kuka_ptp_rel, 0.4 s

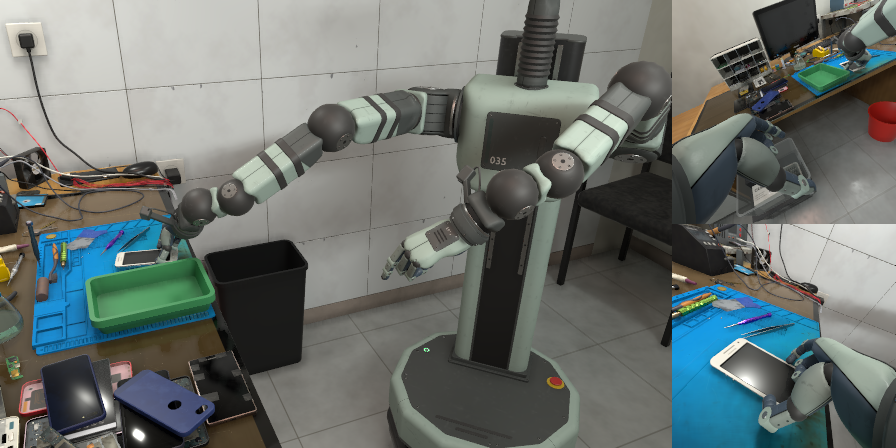R joints 100 21 -29 49 29 -44 109, 496 -661 11, 29 -40 -87, -82 -57 -1, 33, tips 13 8 93, 13 71 93, 6 36 57, -8 35 51. L joints 124 -5 27 67 -22 -32 -1, 565 -110 150, -33 -36 -87, -75 67 1, 46, tips 13 1 105, 13 -80 106, 5 -36 63, -8 -33 56. Torso joints 594. Camera 1339 73 622, -83 -33 -45, -38 93 1

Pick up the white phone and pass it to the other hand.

R: PTP_REL {A1 4.77, A2 -1.66, A3 -0.06, A4 6.25, A5 2.65, A6 5.37, A7 0.91}
R: GRIP(18.7)
R: SET_thumb({thumb_x 0.0, thumb_y 2.8, thumb_z -1.1})
R: SET_index({index_x 0.1, index_y -3.2, index_z -1.2})
R: SET_middle({middle_x 0.0, middle_y 1.2, middle_z -2.1})
R: SET_ring({ring_x 0.0, ring_y 0.1, ring_z -2.4})
L: PTP_REL {A1 0.06, A2 0.03, A3 -0.01, A4 0.11, A5 -0.02, A6 0.06, A7 -0.02}
L: GRIP(46.4)
